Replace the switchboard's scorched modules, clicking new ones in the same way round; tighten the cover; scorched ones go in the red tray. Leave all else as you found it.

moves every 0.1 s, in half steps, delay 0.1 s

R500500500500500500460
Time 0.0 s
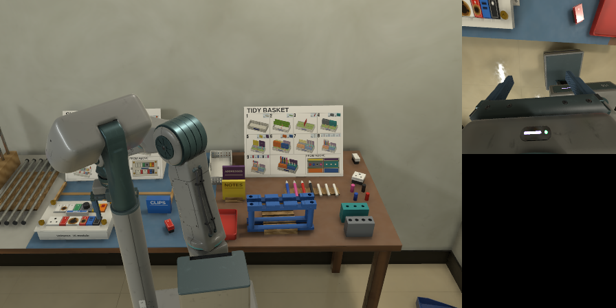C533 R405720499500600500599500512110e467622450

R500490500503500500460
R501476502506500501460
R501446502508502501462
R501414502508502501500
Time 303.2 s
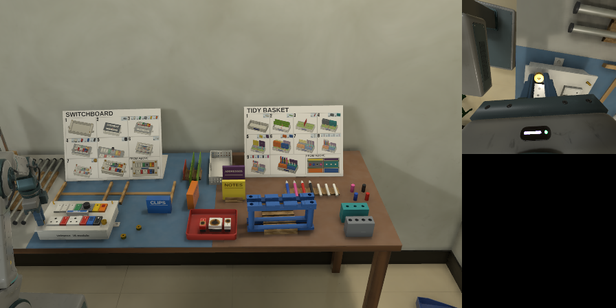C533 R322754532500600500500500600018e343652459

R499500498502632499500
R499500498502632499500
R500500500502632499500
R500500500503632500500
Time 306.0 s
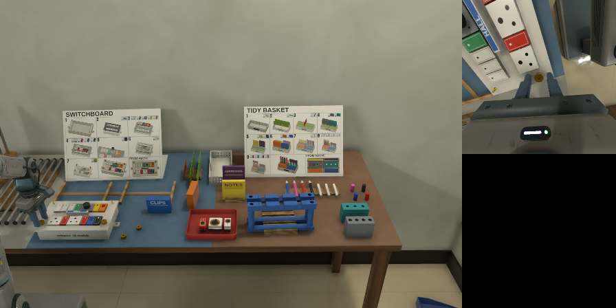C533 R322754532500600500495500400032e334652456

R500502500497370500500
R500500500498386501468
R500500497500460500500
R502500499500542500500
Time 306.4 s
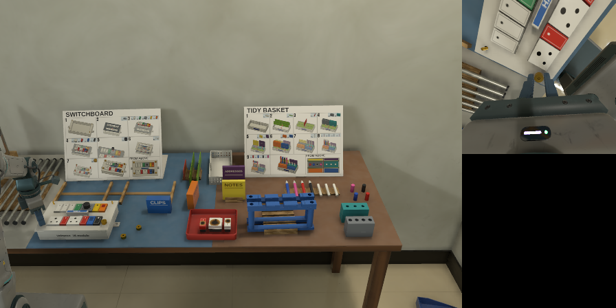C533 R322754532500600500559500419019e336652457

R502500499500592500500
R502500499500604500500
R500500497500604500500
R499500498500604500500e482500497
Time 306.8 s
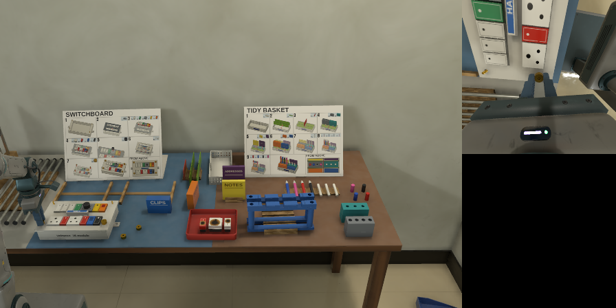C533 R322754532500600500499500400018e335652457

R500500497500606500500
R500500497500600500500
R502500499500568500500
hold
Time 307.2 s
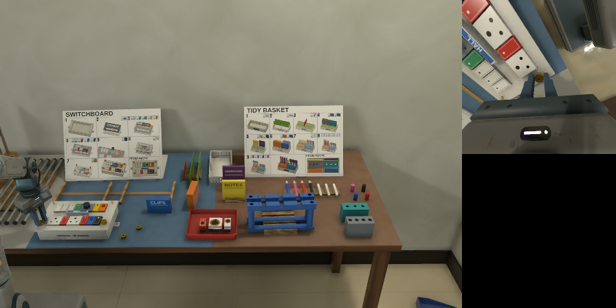C533 R322754532500600500441500419018e332652456

hold
hold
R499500498500542500500
R499500498500578500500
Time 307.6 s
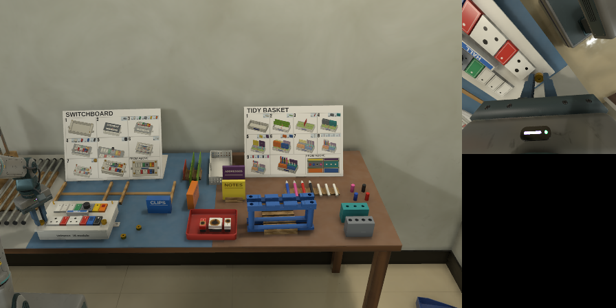C533 R322754532500600500433500426018e332652456

R499500498500568500500
R499500498500532500500
R500500500
hold
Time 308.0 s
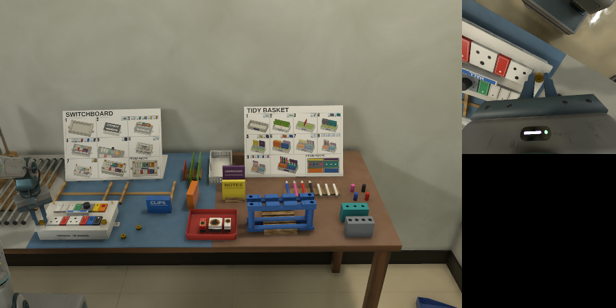C533 R322754532500600500414500449018e331652456

hold
R500498500500454500514
R500496500500404500500
R500496500500374500500
R502500499500370500500
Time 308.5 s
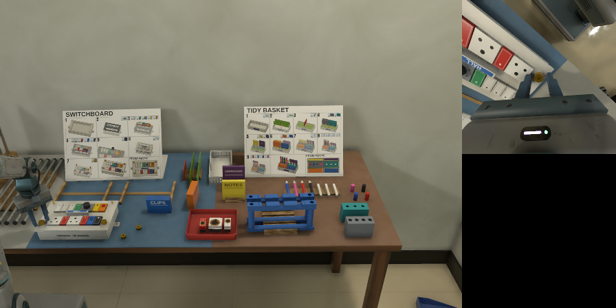C533 R322754532500600500442500419032e333652456

R500502500500370500500
R500504500500370500500
R500502500499370498500e505500503
R502502499499386498467
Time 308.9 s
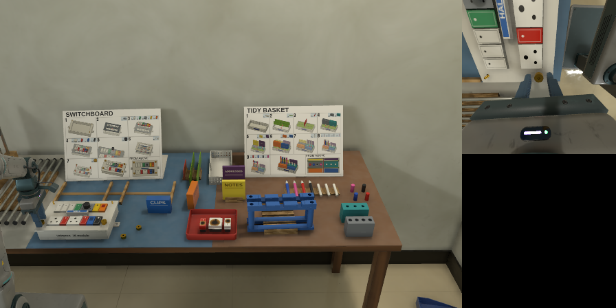C533 R322754532500600500527500404032e335652457

R499500498500460500500
R500500500500542500500
R502500499500592500500
R502500499500604500500
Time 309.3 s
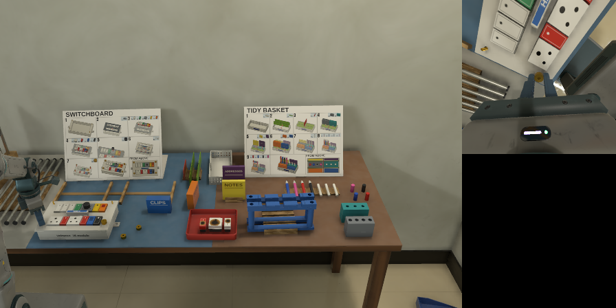C533 R322754532500600500541500409019e335652457

R502500499501604502500
R499500498500604500500
R500500497500604500500
R500500497500600500500
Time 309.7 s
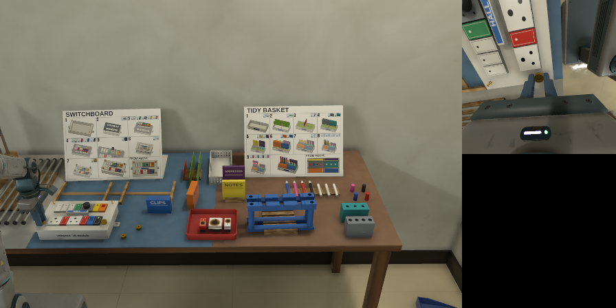C533 R322754532500600500472500404019e333652457

R500500497500566500500
R499500498500530500500
hold
hold
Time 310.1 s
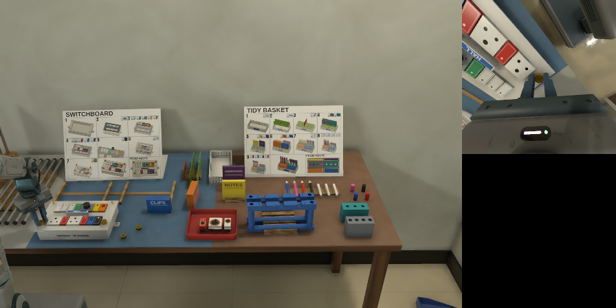C533 R322754532500600500438500422018e332652457

R499500498500498500514
hold
hold
R501498502
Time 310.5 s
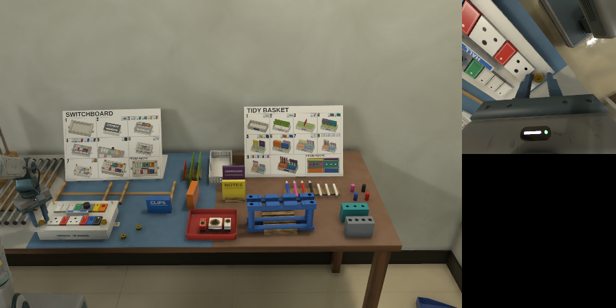C533 R322754532500600500438500421032e332652457

R501496502
R501486502
R507472499500498500503
R539464494500490500500
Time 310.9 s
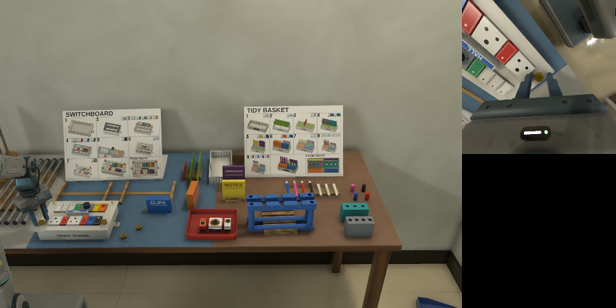C533 R322752532500600500438500421035e333651455

R578464491500478500500
R615476489500458500500
R632488488500440500500
R642498488500418500500
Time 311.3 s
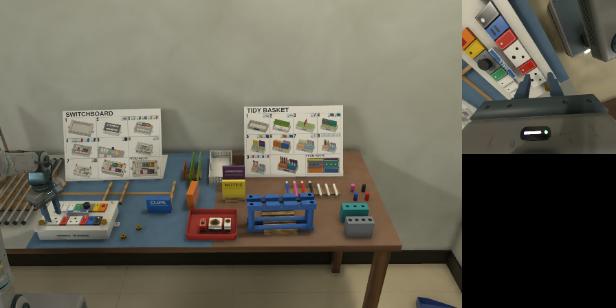C533 R342747530500600500461500408035e339649451

R642500488498402501500e528502503
R638500489499390498500
R632500488499388498500
R634506487499390498500
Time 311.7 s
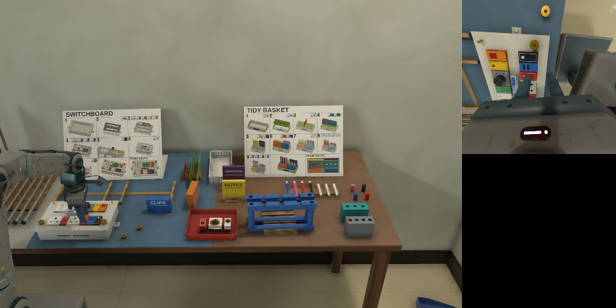C533 R370747528500600500530500405035e345650452

R635514489500394500500
R615538489500408500500
R583562492499426498500
R546568496499448498500
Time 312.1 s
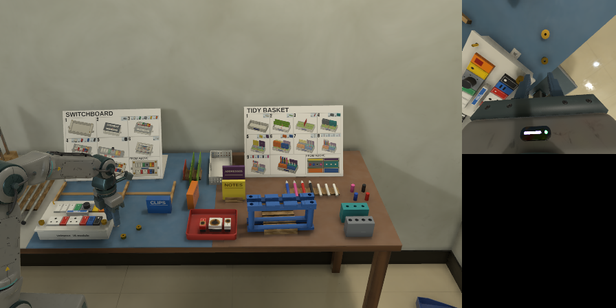C533 R392753526500600500581500441035e355653458

R520552499499466498500
R504526499502482499500
hold
hold
